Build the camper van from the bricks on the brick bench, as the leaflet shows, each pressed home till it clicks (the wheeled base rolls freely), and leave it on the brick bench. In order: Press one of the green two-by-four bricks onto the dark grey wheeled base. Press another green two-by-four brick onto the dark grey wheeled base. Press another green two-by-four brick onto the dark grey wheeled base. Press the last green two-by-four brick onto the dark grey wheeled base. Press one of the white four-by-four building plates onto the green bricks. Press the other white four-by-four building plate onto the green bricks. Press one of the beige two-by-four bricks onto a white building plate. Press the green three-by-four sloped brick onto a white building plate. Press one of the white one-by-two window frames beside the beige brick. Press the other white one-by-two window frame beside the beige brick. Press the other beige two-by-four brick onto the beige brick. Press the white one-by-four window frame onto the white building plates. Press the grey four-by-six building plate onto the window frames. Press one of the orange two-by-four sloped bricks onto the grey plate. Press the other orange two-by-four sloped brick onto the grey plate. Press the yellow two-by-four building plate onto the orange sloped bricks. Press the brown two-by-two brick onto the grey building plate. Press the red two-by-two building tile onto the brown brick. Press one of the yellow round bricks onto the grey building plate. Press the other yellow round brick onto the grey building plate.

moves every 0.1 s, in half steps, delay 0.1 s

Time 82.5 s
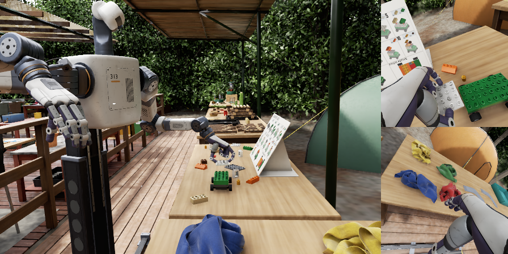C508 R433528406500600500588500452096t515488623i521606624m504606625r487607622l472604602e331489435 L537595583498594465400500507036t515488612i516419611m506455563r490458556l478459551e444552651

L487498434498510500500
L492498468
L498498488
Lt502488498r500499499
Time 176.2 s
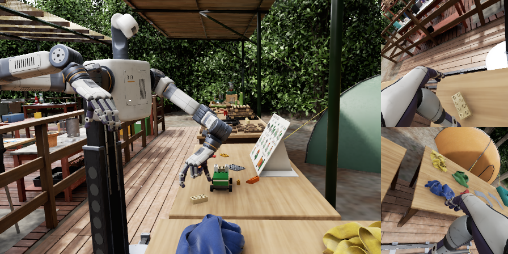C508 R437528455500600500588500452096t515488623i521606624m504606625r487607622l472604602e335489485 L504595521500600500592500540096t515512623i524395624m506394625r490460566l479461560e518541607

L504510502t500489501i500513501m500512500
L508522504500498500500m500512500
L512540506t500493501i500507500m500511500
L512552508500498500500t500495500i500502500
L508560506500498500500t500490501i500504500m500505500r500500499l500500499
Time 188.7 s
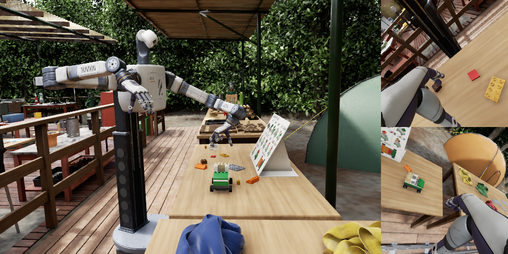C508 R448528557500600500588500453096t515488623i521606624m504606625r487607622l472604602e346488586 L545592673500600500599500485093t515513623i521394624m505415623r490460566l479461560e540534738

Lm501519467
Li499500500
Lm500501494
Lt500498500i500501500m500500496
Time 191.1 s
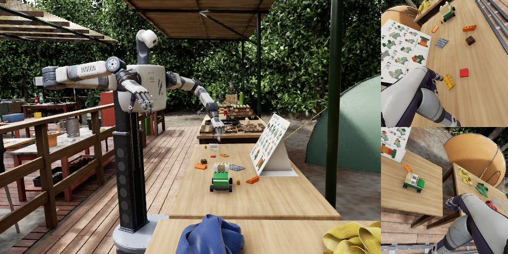C508 R448528557500600500588500453096t515488623i521606624m504606625r487607622l472604602e346489586 L541592720500600500466500594066t515508624i515398625m506457574r490460566l479461560e510505811

L499500546500440500500
L497500546500438500500
L497500552500432500500
L499498558500424500500
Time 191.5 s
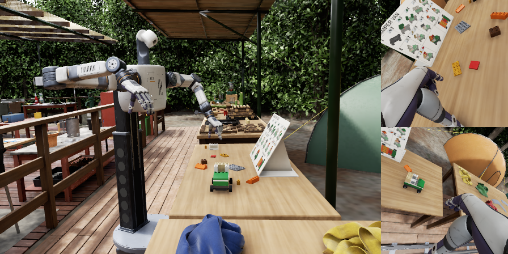C508 R448528557500600500588500453096t515488623i521606624m504606625r487607622l472604602e346489586 L540592729499600500433499574066t515508624i515398625m506457574r490460566l479461560e507496813

L497500562500420500500
L497498558500424498500
L497500548500438500500
L499500536500454500500
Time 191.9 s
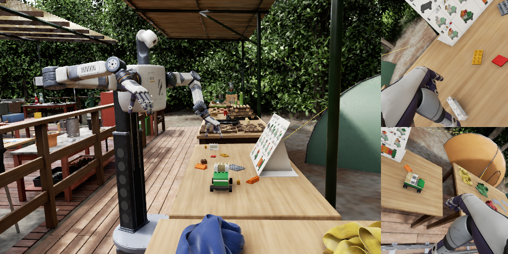C508 R448528557500600500588500453096t515488623i521606624m504606625r487607622l472604602e346489586 L539591740500600500406500533066t515508624i515398625m506457574r490460566l479461560e506492814

L498500522502472500500
hold
hold
hold
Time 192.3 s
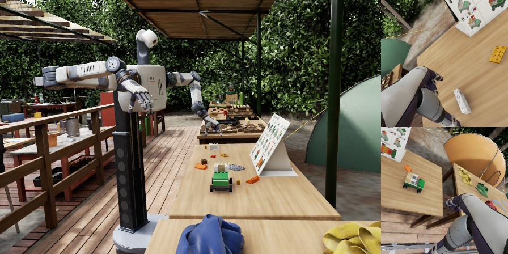C508 R448528557500600500588500453096t515488623i521606624m504606625r487607622l472604602e346489586 L539591745500600500401500511066t515508624i515398625m506457574r490460566l479461560e506492814

hold
hold
hold
L500502498
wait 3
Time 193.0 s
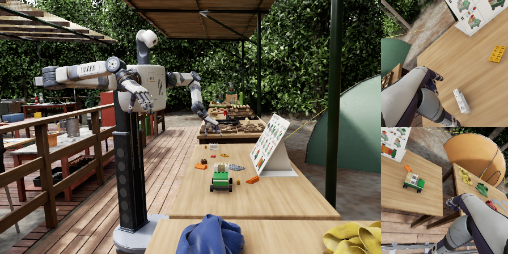C508 R448528557500600500588500453096t515488623i521606624m504606625r487607622l472604602e346489586 L539592745500600500401500512066t515508624i515398625m506457574r490460566l479461560e506493814

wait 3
Re500500498 Le492504504
hold
L502498498
hold
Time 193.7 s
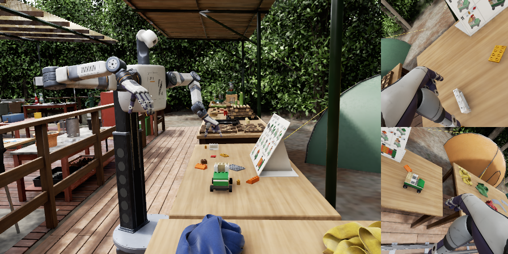C508 R448528557500600500588500453096t515488623i521606624m504606625r487607622l472604602e346489586 L539591745500600500401500511066t515508624i515398625m506457574r490460566l479461560e506494814

Re500500498 Le492506504
hold
hold
hold
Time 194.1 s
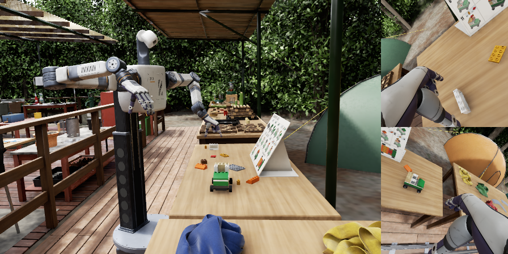C508 R448528557500600500588500453096t515488623i521606624m504606625r487607622l472604602e346489586 L539592745500600500401500512066t515508624i515398625m506457574r490460566l479461560e505495815

hold
hold
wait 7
Le496500504
hold
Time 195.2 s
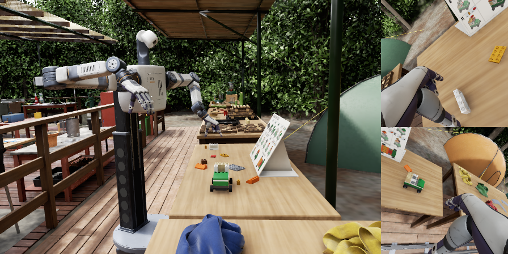C508 R448528557500600500588500453096t515488623i521606624m504606625r487607622l472604602e346489586 L539591745500600500401500512066t515508624i515398625m506457574r490460566l479461560e505495815

hold
hold
hold
L500510498t501495500i500504500
L500524496500502500500
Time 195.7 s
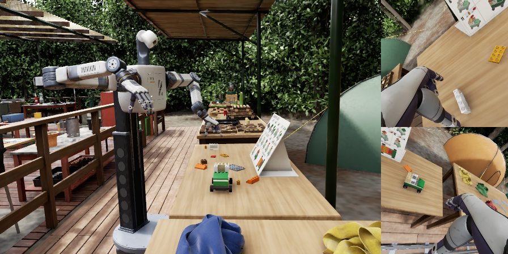C508 R448528557500600500588500453096t515488623i521606624m504606625r487607622l472604602e346489586 L539591745500600500401500512066t515508624i515399625m506457574r490460566l479461560e504495815

L498542494500504500500t500495500i500505500
L498552496500504500500t500496500i500505500
L498558496t500495501i500505501
L500556498t500480501i500519501m500500498r500500498l500500498
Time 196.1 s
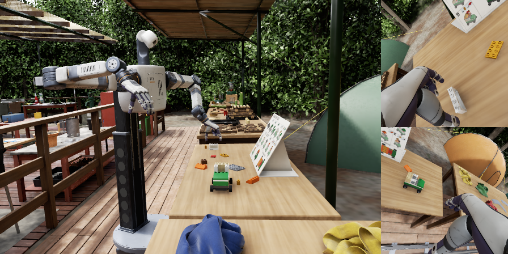C508 R448528557500600500588500453096t515488623i521606624m504606625r487607622l472604602e346489586 L539600744500600500401500514055t515502624i515406625m506457574r490460566l479461560e507499813

L500546498t500493501i500507501m501500500r500500499l500500499
L500532500t500481499i501519499m500500498r500500498l500500498
L498516500t500508499i500491499m500500501r500500501l500500501
Lt500509498i500489498
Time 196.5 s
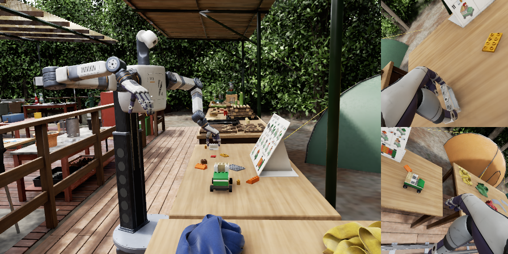C508 R448528557500600500588500453096t515488623i521606624m504606625r487607622l472604602e346489586 L539607744500600500401500514039t515491625i515417626m506456573r490460564l478461558e510505811

Lt500511498i500488498
Lt500505499i500495499
Lt500500501i500501500
Lt500493501i500508501
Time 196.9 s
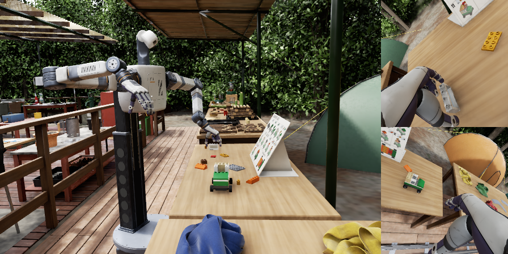C508 R448528557500600500588500453096t515488623i521606624m504606625r487607622l472604602e346489586 L538608744500600500401500514055t515501624i515405625m506457574r490460566l478461559e510506811

hold
Lt500496500i500507501
Lt500497500i500505500
Lt500497500i500504500
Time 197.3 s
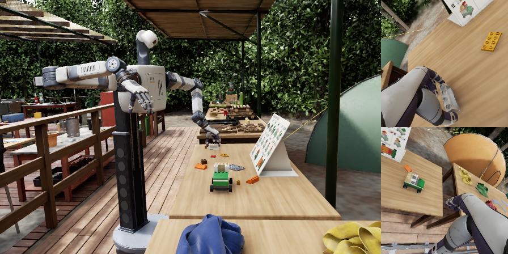C508 R448528557500600500588500453096t515488623i521606624m504606625r487607622l472604602e346489586 L538608744500600500401500514044t515495625i515414626m506457574r490460566l478461559e510506811

Lt500496500i500503500
Li500504500
Lt500498500i500503500
Lt501491500i501511499m500500498r500500498l501500498
Lt501482499i501518498m500500497r500500497
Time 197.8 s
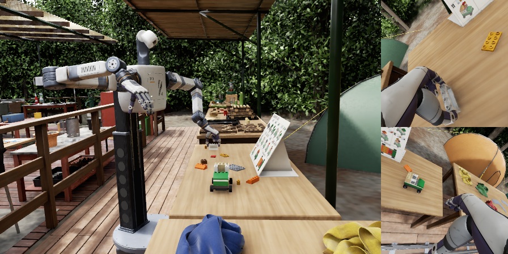C508 R448528557500600500588500453096t515488623i521606624m504606625r487607622l472604602e346489586 L538608744500600500401500514041t515493625i515417626m506457574r490460566l478461559e510506811

L500498500t501480498i502519497m500500497l501499497
L500494500t501478497i502520497m500500497r500500497
L502488500i502521497m500500497r500500497l501500498
L500480500m500500497l500500498
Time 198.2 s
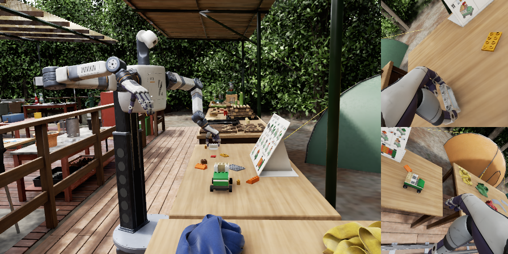C508 R448528557500600500588500453096t515488623i521606624m504606625r487607622l472604602e346489586 L538607744500600500401500514039t515491624i516419625m506456571r490460563l479460556e510506811

L500470500t501479498m500500497r500500497l500500498
L500460500
L500454500m500500497r500499497l500499498
L500452500
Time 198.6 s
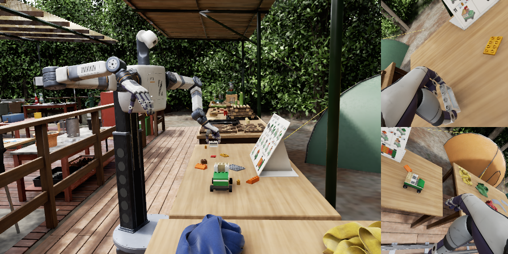C508 R448528557500600500588500453096t515488623i521606624m504606625r487607622l472604602e346489586 L539602744500600500401500514039t515491624i516419625m506456567r490460559l479460554e509502812

L500458500m500500497l500499498
L502466500m500499498r499499498l500499498
L500480500
hold
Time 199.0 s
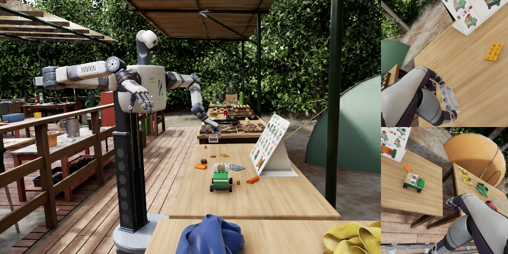C508 R448528557500600500588500453096t515488623i521606624m504606625r487607622l472604602e346489586 L539594744500600500401500514039t515491624i516419625m506456564r490459557l478459552e506497814

Lm500499499r500498499
hold
hold
L500498490500514500500
L502496478500528500500
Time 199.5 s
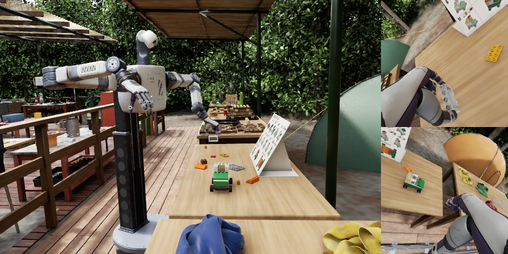C508 R448528557500600500588500453096t515488623i521606624m504606625r487607622l472604602e346489586 L539593744500600500401500514040t515491624i516419625m506455563r490457556l478458551e505496814

L503492460500546500500
L503490446500562500500
L503488436498574500500
L503488432498578500500
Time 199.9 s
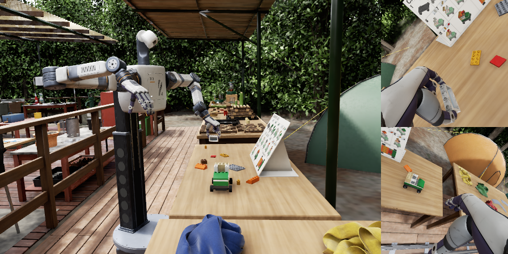C508 R448528557500600500588500453096t515488623i521606624m504606625r487607622l472604602e346489586 L539592736500600501411500546040t515491624i516419625m506455563r490457556l478458551e506496814

L503488434500576500500
L503488438500572500500
L505488442500570500500
L505490442498570500500
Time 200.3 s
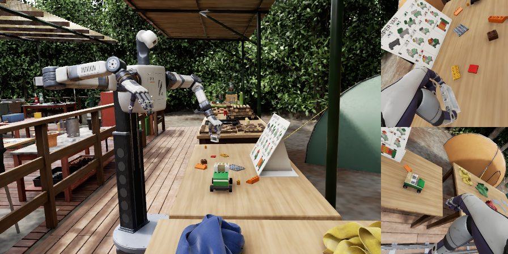C508 R448528557500600500588500453096t515488623i521606624m504606625r487607622l472604602e346489586 L540589723500600501443500582040t515491624i516419625m506455563r490457556l478458551e508499813

L503490442498568500500
L503490440498572500500t502478498
L501488438500574500500e551532455
L501488432500580500500e559538443
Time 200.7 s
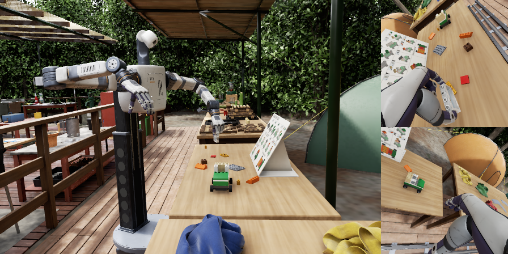C508 R448528557500600500588500453096t515488623i521606624m504606625r487607622l472604602e346489586 L541587712500600500486500599040t515491624i516419625m506455563r490457556l478458551e514505808

L503488430500582500500
L501488428498584500500
L503486428498584500500
L503486428500584500500
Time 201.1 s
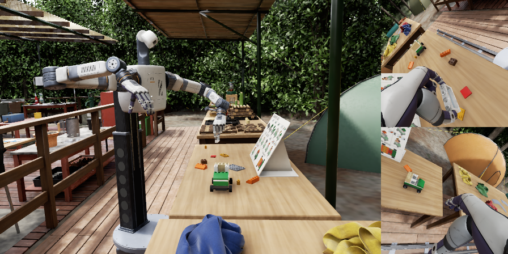C508 R448528557500600500588500453096t515488623i521606624m504606625r487607622l472604602e346489586 L541585699500600499538500592039t515491624i515419625m506455563r490457556l478458551e526513796

L503488430500584500500
L503488430500582500500e556522379
L503486430500582500500
L503486430500582498500
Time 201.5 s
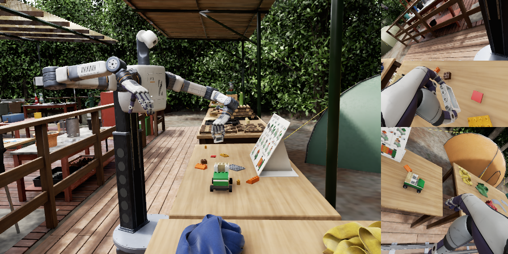C508 R448528557500600500588500453096t515488623i521606624m504606625r487607622l472604602e346489586 L542583685500600499581501558039t515491624i515419625m506455563r490457556l478458551e538520775

L503488428500582498500
L503490432500578498500
L503490438502572500500
L503492452502558500500e507488400
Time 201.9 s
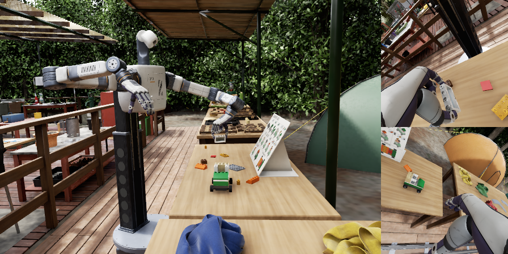C508 R448528557500600500588500453096t515488623i521606624m504606625r487607622l472604602e346488586 L543580672500600499600500509039t515491624i515419625m506455563r490457556l478458551e544522749

L502494466500540500500
L502496484500520500500
L500498496500508498500
hold
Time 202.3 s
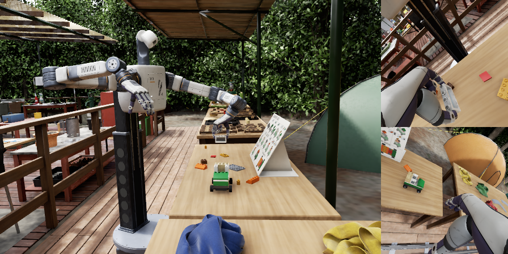C508 R448528557500600500588500453096t515488623i521606624m504606625r487607622l472604602e346489586 L543579666499600500599501485039t515491624i515419625m506455563r490457556l478458551e545520734

hold
hold
B501498500
B503492500
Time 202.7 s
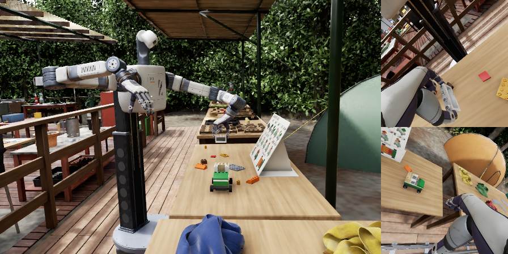C508 R448528557500600500588500453096t515488623i521606624m504606625r487607622l472604602e346489586 L543579666500600500599500484039t515491624i515419625m506455563r490457556l478458551e545520734

B506484500
B510475500
B515466500
B518457500
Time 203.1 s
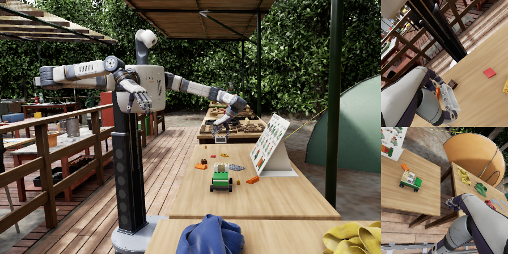C508 R447527550500600500588500453096t515488623i521606624m504606625r487607622l472604602e345489580 L542579659500600499599500484039t515491624i515419625m506455563r490457556l478458551e545520728

B520451500
B523445500
B525440500
B527436500
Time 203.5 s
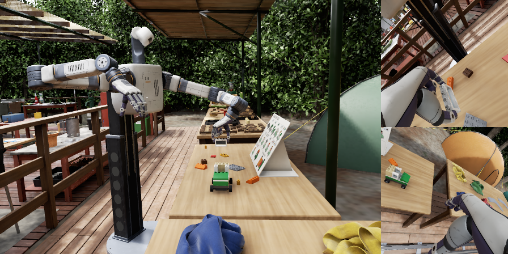C508 R445527527500600500588500453096t515488623i521606624m504606625r487607622l472604602e344489559 L540579636500600499599500485039t515491624i515419625m506455563r490457556l478458551e543520708

B528434500
B528432500
L500500500 B528432500
B528433500
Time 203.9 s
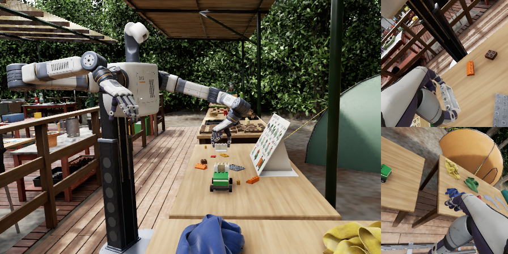C508 R442528497500600500588500453096t515488623i521606624m504606625r487607622l472604602e341489530 L537579606500600500599500485039t515491624i515419625m506455563r490457556l478458551e540520678

B527436500
B525440501
B522446501
B520451500
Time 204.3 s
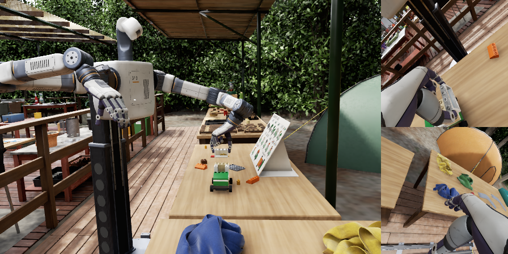C508 R440528469500600500588500453096t515488623i521606624m504606625r487607622l472604602e338489501 L535579578500600500599500485039t515491624i515419625m506455563r490457556l478458551e537520650

B518459500
B514466500
B510474500
B507484500
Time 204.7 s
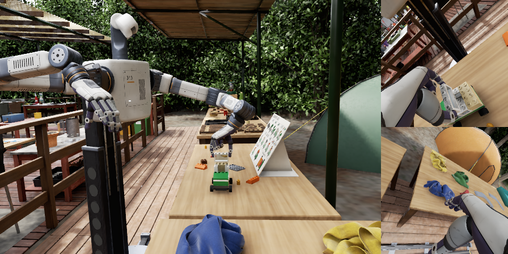C508 R438528451500600500588500453096t515488623i521606624m504606625r487607622l472604602e336489482 L533579560500600500599500485039t515491624i515419625m506455563r490457556l478458551e535520631

B503493500
hold
hold
hold
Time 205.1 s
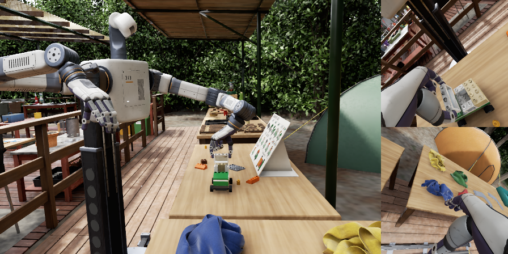C508 R437528449500600500588500453096t515488623i521606624m504606625r487607622l472604602e335489477 L533579558500600500599500485039t515491624i515419625m506455563r490457556l478458551e534520626

hold
hold
L498510490
L496522484500498500500
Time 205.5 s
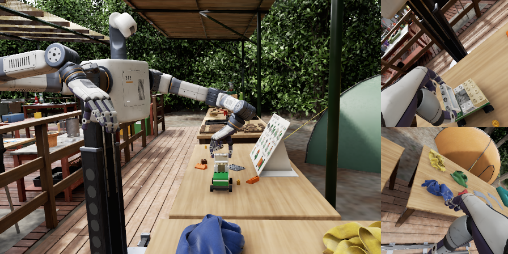C508 R437528448500600500588500453096t515488623i521606624m504606625r487607622l472604602e336489478 L533579558500600500599500485039t515491624i515419625m506455563r490457556l478458551e534520626

L496532488
L498532496
L502526504
L500520504
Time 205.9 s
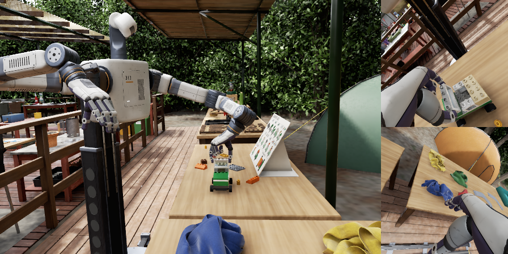C508 R437528449500600500588500453096t515488623i521606624m504606625r487607622l472604602e336489478 L532585556500600500599500486039t515491624i515419625m506455563r490457556l478458551e533522624

L500514504
L500510502
hold
hold
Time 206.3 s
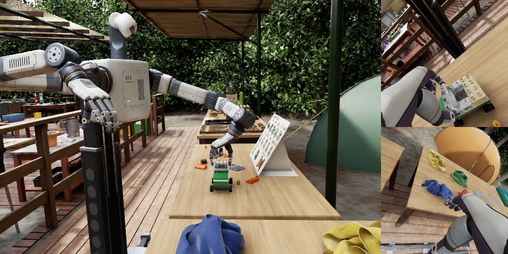C508 R437528449500600500588500453096t515488623i521606624m504606625r487607622l472604602e336489477 L532587556500600500599500486039t515491624i515419625m506455563r490457556l478458551e533524624

hold
L500500500
hold
hold
L500500502
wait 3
L500502502
L500504502
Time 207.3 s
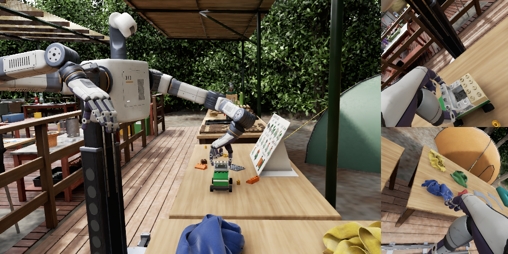C508 R437528449500600500588500453096t515488623i521606624m504606625r487607622l472604602e336489477 L532587557500600500599500485039t515491624i515419625m506455563r490457556l478458551e533524624

L500508502
L502510500
L500514500
L500516500
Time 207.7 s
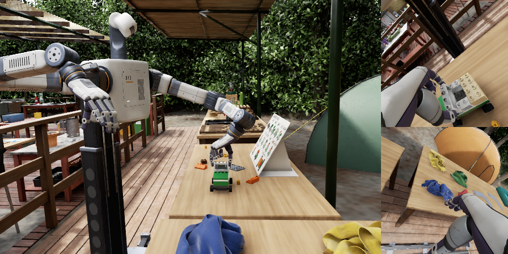C508 R437528449500600500588500453096t515488623i521606624m504606625r487607622l472604602e336489477 L532589557500600500599500486039t515491624i515419625m506455563r490457556l478458551e533525624

L498516500
L500516500
L500514500
L500510500
